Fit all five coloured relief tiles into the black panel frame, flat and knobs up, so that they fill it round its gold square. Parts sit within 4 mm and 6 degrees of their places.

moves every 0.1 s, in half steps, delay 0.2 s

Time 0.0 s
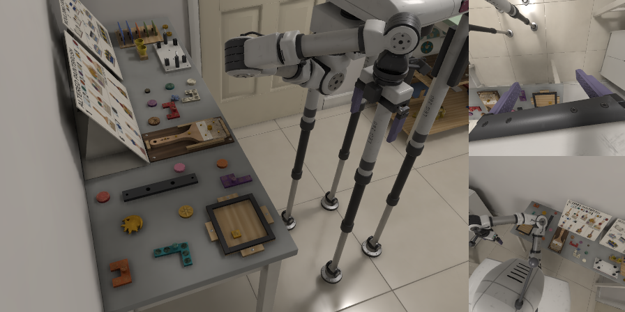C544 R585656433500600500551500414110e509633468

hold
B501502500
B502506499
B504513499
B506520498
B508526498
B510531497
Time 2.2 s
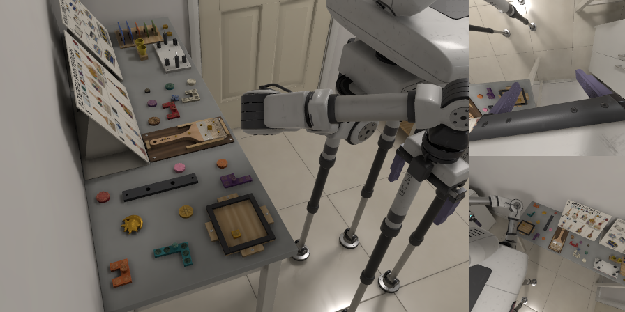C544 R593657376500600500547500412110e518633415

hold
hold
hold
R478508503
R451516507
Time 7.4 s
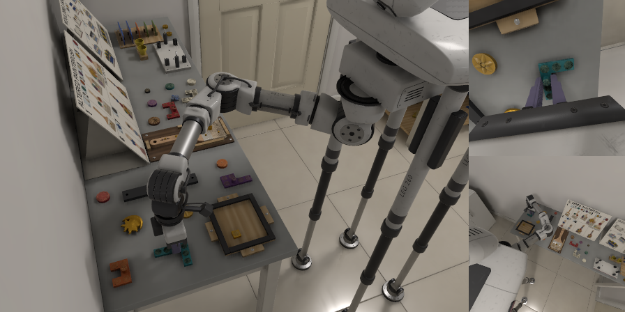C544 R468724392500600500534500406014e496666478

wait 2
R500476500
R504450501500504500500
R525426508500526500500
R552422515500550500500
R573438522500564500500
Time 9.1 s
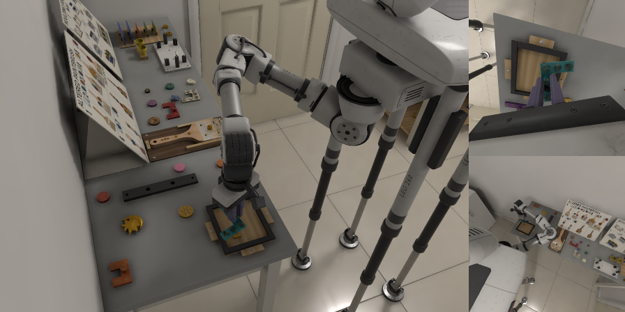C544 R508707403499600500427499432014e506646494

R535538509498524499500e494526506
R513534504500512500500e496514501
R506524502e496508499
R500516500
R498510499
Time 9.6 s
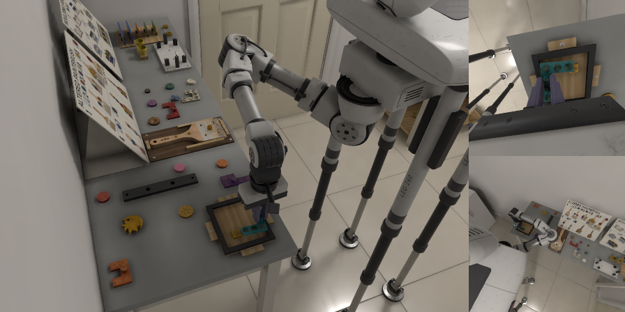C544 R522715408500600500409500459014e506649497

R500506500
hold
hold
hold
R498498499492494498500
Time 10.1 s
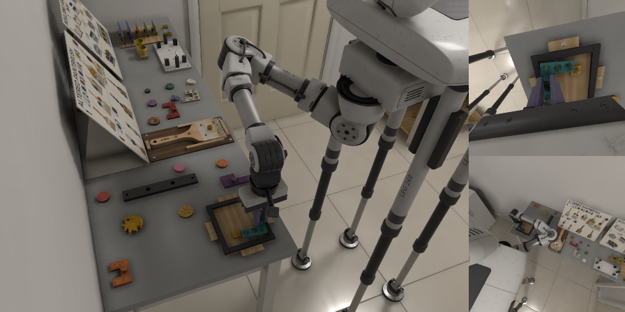C544 R522717408500600500408500460014e506650496

R497496501484490493500
R499494504480488489500
R499494504480488489500
R500496500487492494500
hold
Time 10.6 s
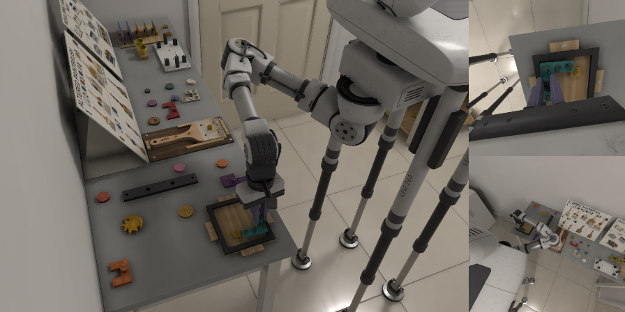C544 R521716408506599490411500454014e508655503

hold
hold
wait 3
R500506500
R499512502500498500500
R500516500
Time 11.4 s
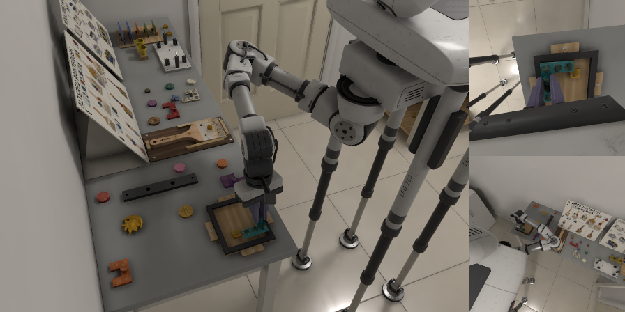C544 R521716408508599486413500452014e509658506

R498516499
R500514500
R500512500
R502512501
R503510499
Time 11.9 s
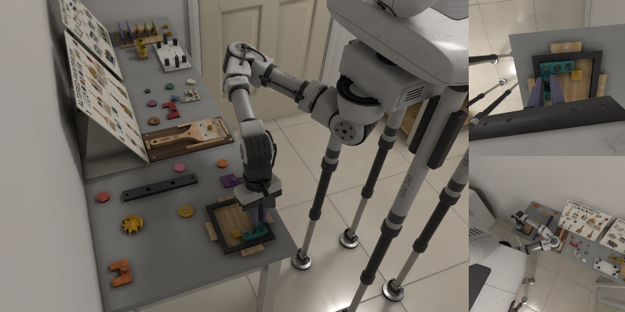C544 R521720408508599486413500451014e508660506

R503508499
R502506501
hold
hold
hold
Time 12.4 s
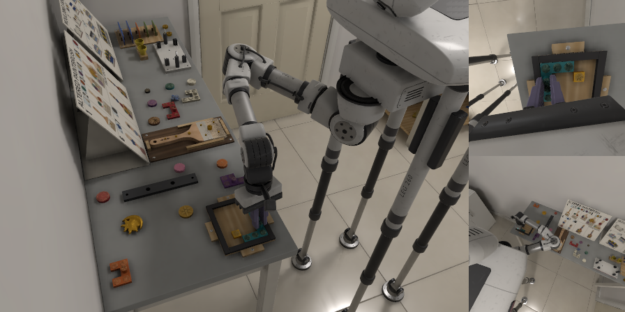C544 R522722408508599486413500451014e508661506

R500500500
R500500500500500500510
R500500500500500500507
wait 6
R500476500
R498452506500500500511
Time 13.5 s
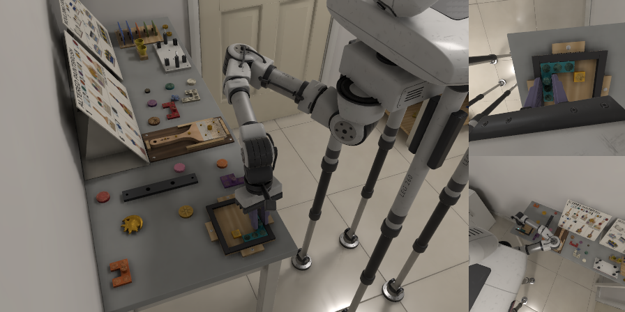C544 R522722408508599486413500451021e508661506

R485440539502502501500
R473446577502506501500
R464464604502506501500
R464484610502506501500
R464498610504506501500
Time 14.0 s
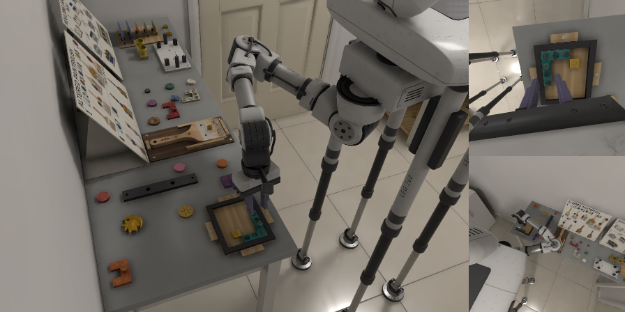C544 R519712415507599487412500452032e514657514

R464500610504506501500
R462500612504508501500
R462500612506508502500
R463502612506508502500
R464502610506508502500
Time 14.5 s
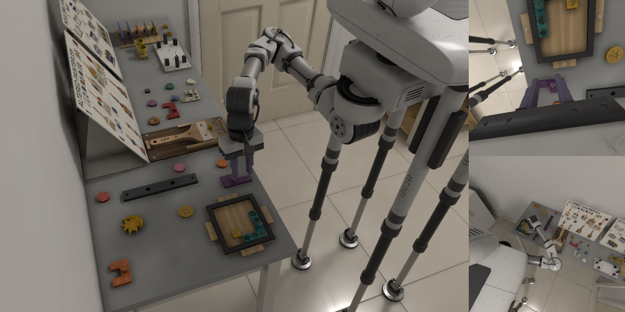C544 R509709443505599488409500457032e537663535

R462502612504508501500
R462500612506508500500
R464500610506508500500
R462500610506508502500
R462500612504510501500
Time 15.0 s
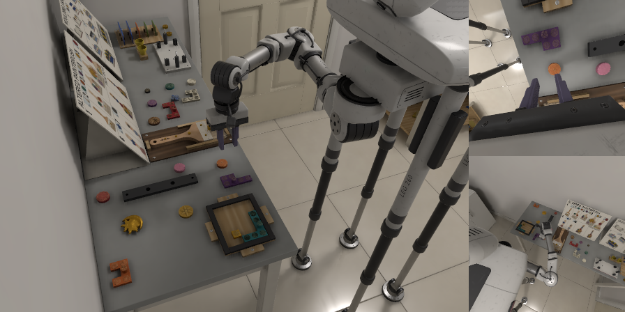C544 R500710469503599490407500463032e556667545

R462502612504510501500e542476507
R464502610506508502500e537462504
R464498610506508502500e525474502
R462498610504508501500e512496502
R462500612504508501500e504502501
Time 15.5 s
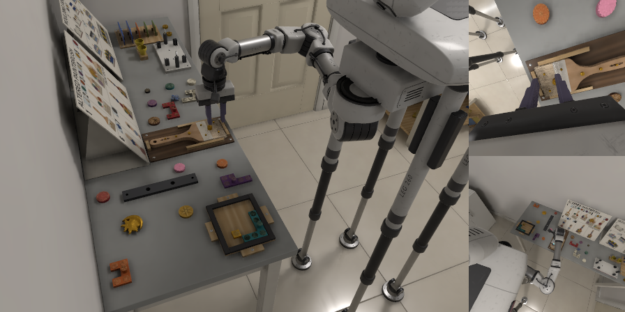C544 R490710500502600494404500471032e567664547

R464502610506508502500
R464500610506508502500
R462500610504506501500
R462502610504506501500
R463508606504506501500
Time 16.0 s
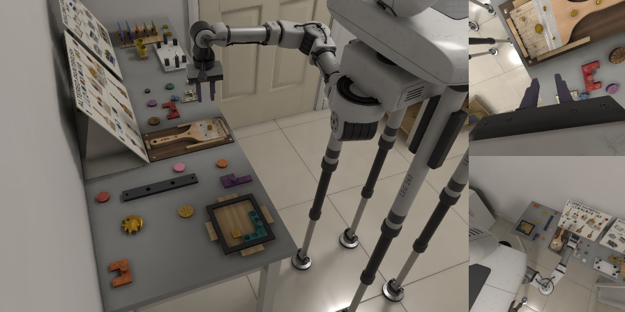C544 R480710528501600497402500478032e568664547

R464512598504504501500
R473524571504504501500
R484532543
R492530518
R496522505
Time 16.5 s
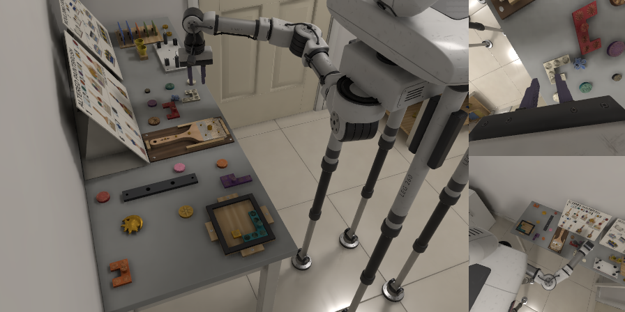C544 R471712554501600499402500483032e561665546

R498514499
hold
hold
hold
R497508497
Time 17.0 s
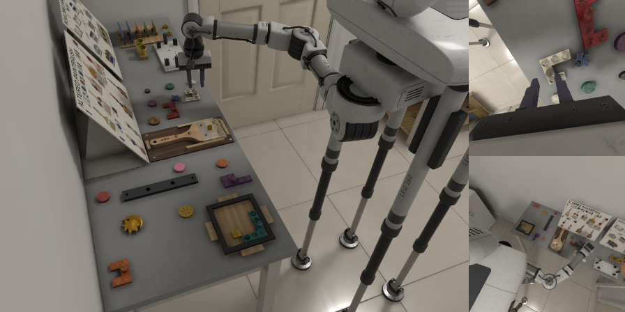C544 R470717556500600500401500483032e560667546

R493516496
R494522494
R495522496
R497522497
R498522499
R500516500
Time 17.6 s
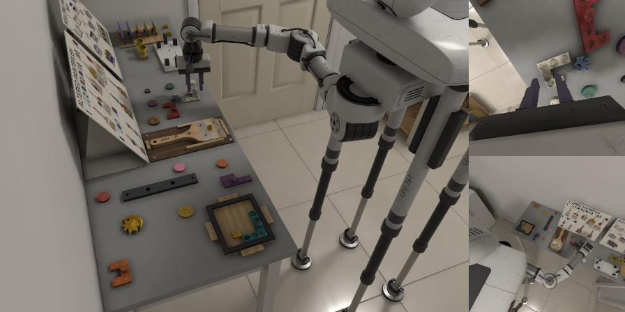C544 R469721555500600500401500483032e559669546

R500510500
hold
hold
R500500500500500500468
hold
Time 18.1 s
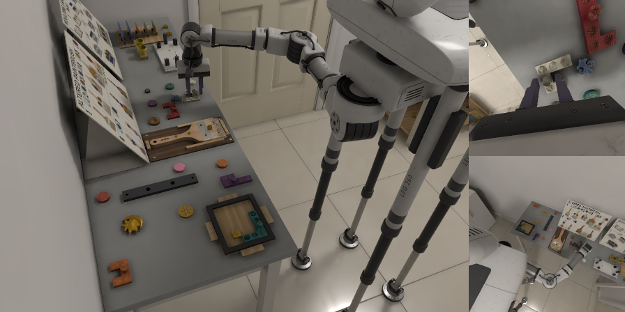C544 R469725555500600500401500483032e559671546

hold
hold
hold
hold
hold
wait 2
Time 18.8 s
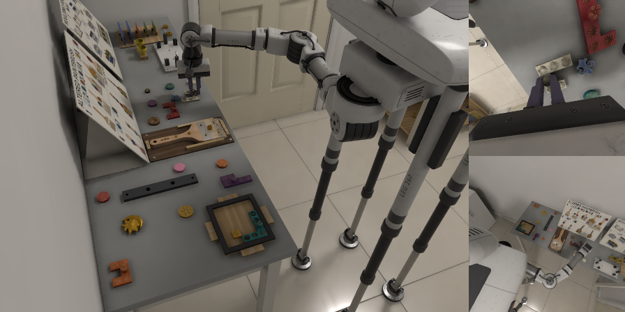C544 R469725555500600500401500483014e559671546

hold
R500476500
R501450496500502500500
R506426475500510500500
R513422447500518500500
R518436420500522500500
R522462402500526500500
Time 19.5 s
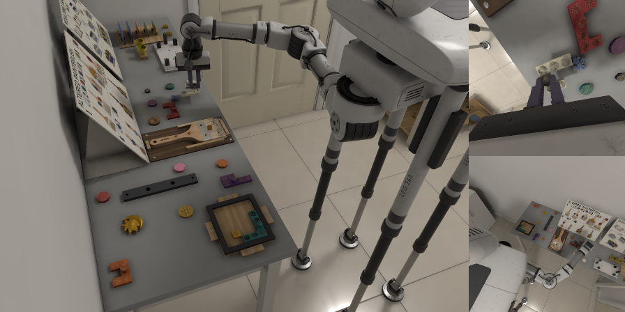C544 R470714552500600500401500488014e560666546

R523484392498528499500
R525494390498530499500
R523500390498532499500
R524502388498534499500
R524502388498536499500e489496496
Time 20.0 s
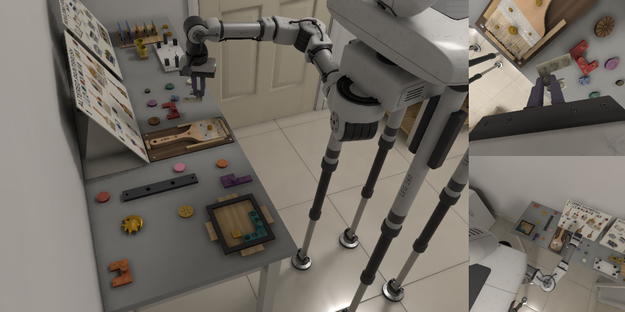C544 R476706526500600501401500512014e564660546

R525500386498536499500
R524500388500538500500
R524500388500538500500
R524500388498538499500
R524500388498538499500
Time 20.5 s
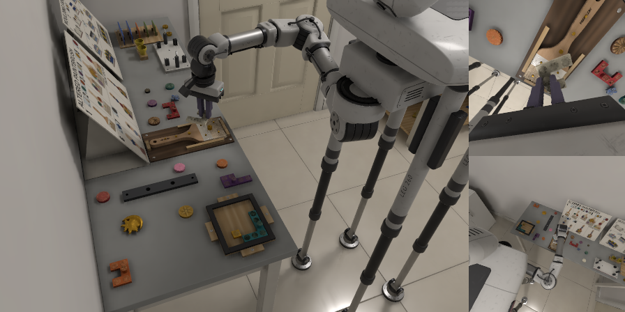C544 R482707498500600501410500543014e561657545

R523500390500538500500
R524500388499538502500
R526500389497538501500
R526500389498538499500
R523500390498536499500
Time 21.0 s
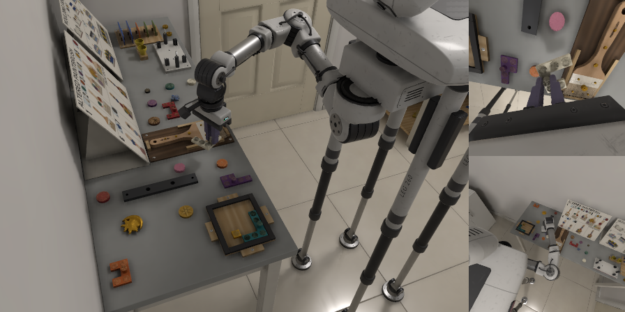C544 R489707469500600501429499570014e550650539

R523500390500536500500e421498451
R524498388500534500500e419502446
R524500388498532499500e422496437
R526502389498530499500e420506430
R525504390499528502500e421510426
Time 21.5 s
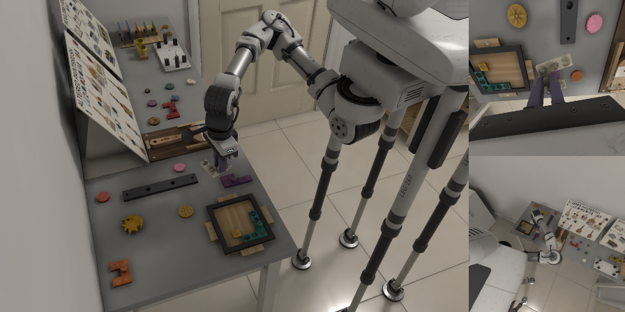C544 R496707441500600501454500589014e532646527

R521512396499526502500
R520524406500522500500
R515534433498516499500
R507538465498510499500
R502532488
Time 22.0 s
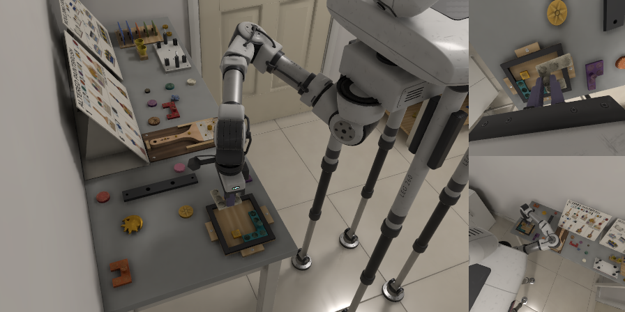C544 R502710415500600501475499597014e513645506

R501524498
R500514500
R500510500
hold
R500502500
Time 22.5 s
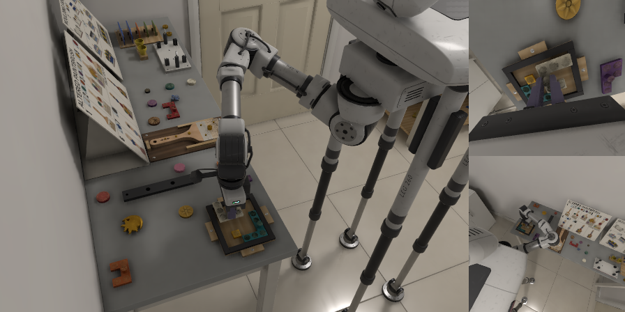C544 R503717412500600500478500597014e510647502

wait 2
R502506501
R501512503
R501518503
R500518500
R500516500
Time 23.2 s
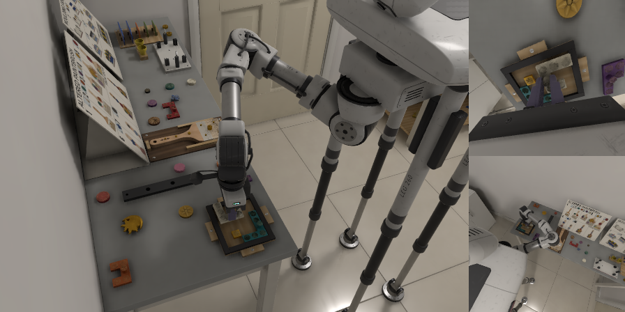C544 R503719412500600500478500597014e509648502

R500512500
R498510499
R498508499
R497508501
R499506502
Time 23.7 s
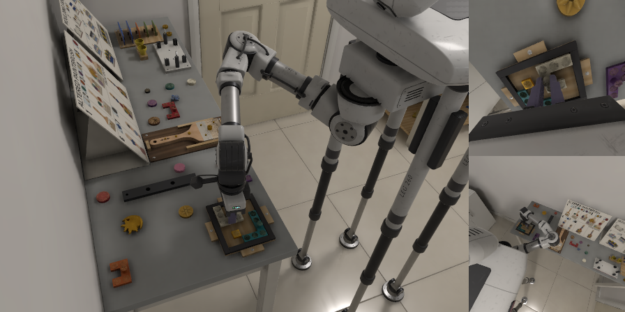C544 R503722413500600500478500597014e509649502

R500504500
hold
hold
R500500500
R500500500500500500510
R500500500500500500507
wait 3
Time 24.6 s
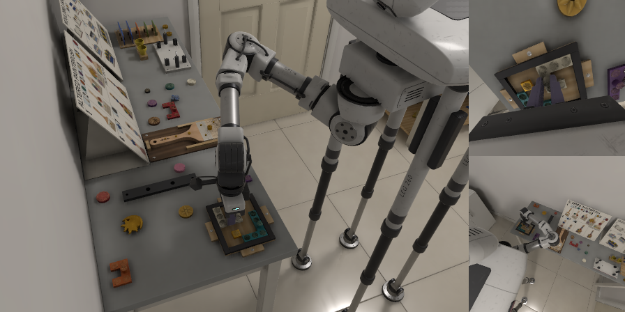C544 R502723413500600500478500597014e508650502

hold
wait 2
R500476500
R498452506500500500511
R486436536
R471440568500502500500
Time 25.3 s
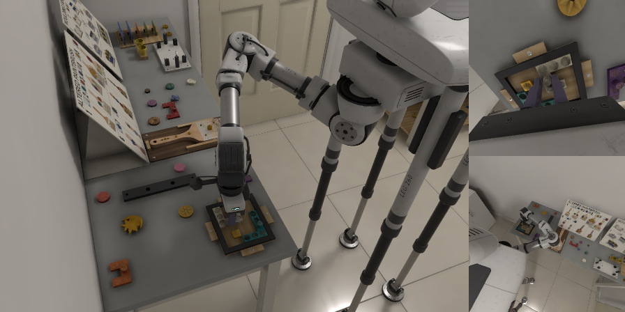C544 R502722412500600500477500597021e509649502

R461458593
R459478600
R458494604e559520572
R457498606502502501500e558524567
R457500606e557522558
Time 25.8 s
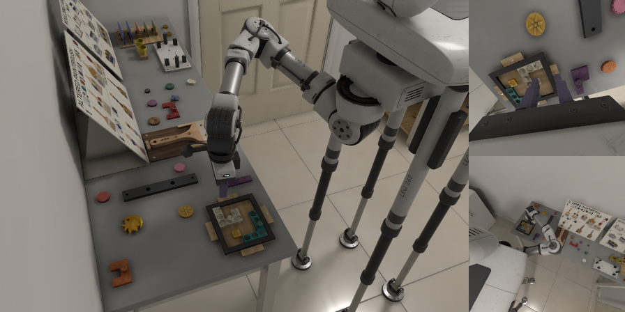C544 R495710429500600499478501598032e521646517

R457500606e555516550
R457502606500502500500
R457500606
R457500606
R457500606502502501500
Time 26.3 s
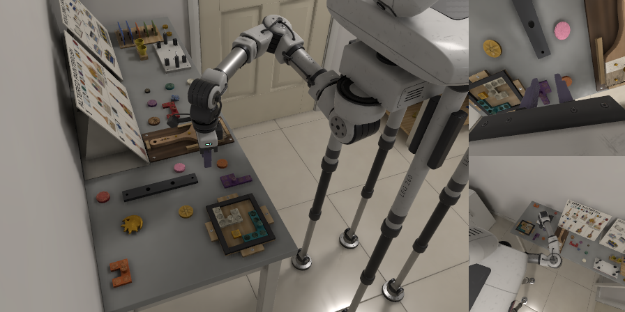C544 R484710456500600500480500598032e535651531

R457502606
R458500604
R458500604500502500500
R457500606
R457500606
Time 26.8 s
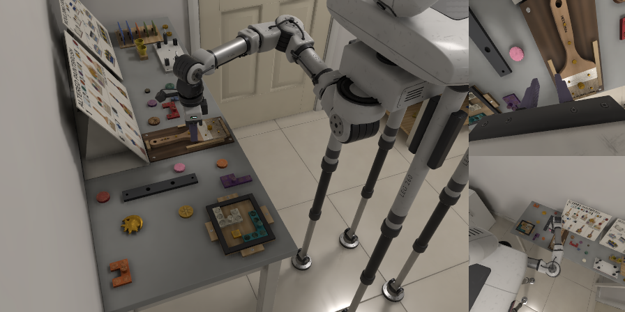C544 R473710483500600500481500598032e545655538

R457500606502502501500
R458500604
R458502604
R459508600
R461514593
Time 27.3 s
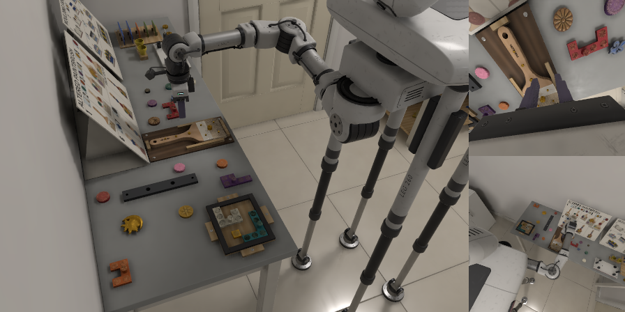C544 R461710510500600500482501598032e547657540

R471524568500502500500
R483530541
R493530516502500501500
R497522503
R498512499
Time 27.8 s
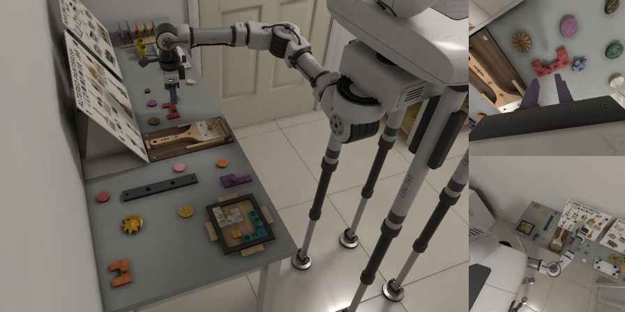C544 R453714530500600499483501599032e543661538

R498506499
R500502500
hold
hold
hold
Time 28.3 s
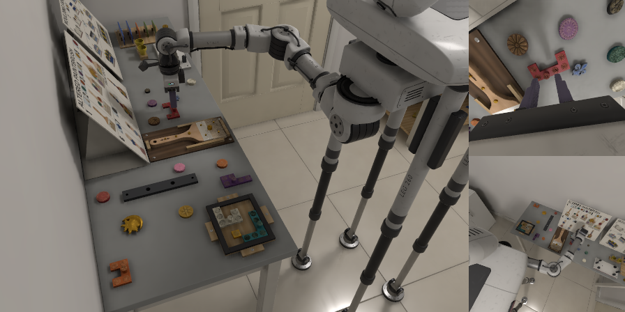C544 R453717531500600500483500599032e543662539

R501512498
R501524498
R501532498
R501530498
R501522498
R500514500
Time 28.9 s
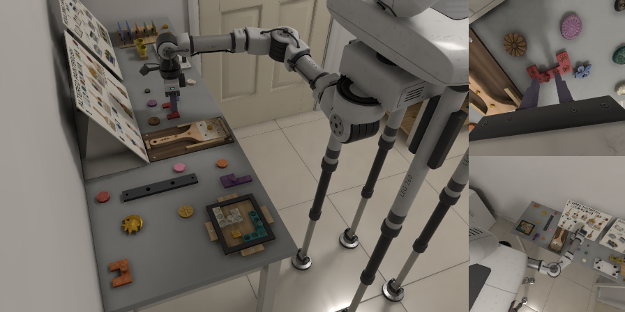C544 R453722530500600500483500599032e543664539

hold
hold
R500500500500500500468
hold
hold
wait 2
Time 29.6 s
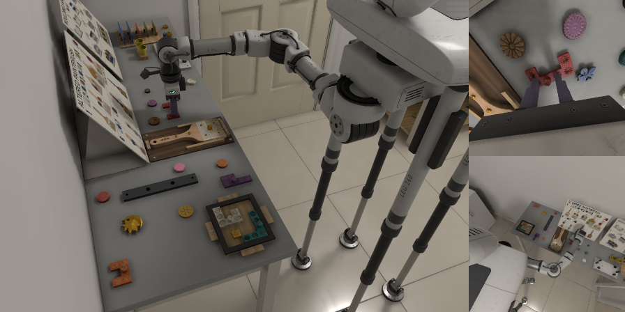C544 R453724530500600500483500599032e543666539

hold
hold
hold
R500474500
R503446497500498500500
R515422473500488500500
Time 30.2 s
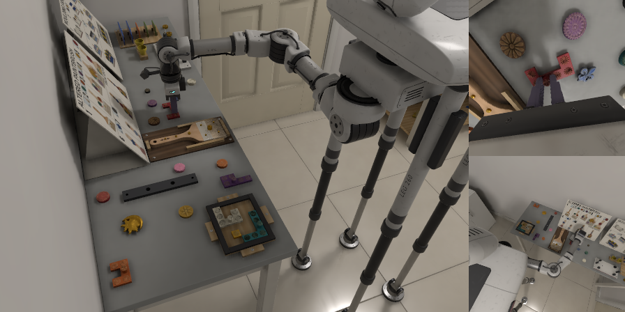C544 R453725530500600500483500599014e543666539

R528422446500474500500
R540438423500466500500e523472506
R549464407498462499500e523486507
R554488398499460497500e520498509
R556496394499456497500
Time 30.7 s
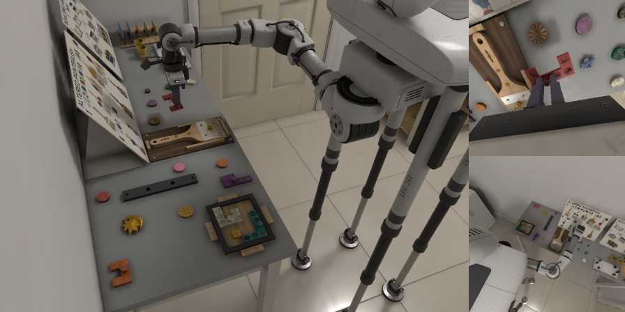C544 R458708521499600500468499595014e547658540

R554500393498452499500
R556502394498452499500
R556502394500450500500
R554500391500450500500
R554500391498448499500
